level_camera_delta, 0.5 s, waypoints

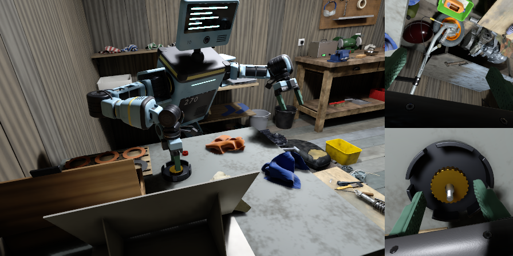R -103 510 779, 0 100 0, 30 0 -95, 66. L 451 385 1028, 25 85 -46, 87 1 49, 110. Base. Camera 558, -3 42 91, 100 7 0

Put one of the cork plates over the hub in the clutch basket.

R476469509500525500475 L500500500 B500500500
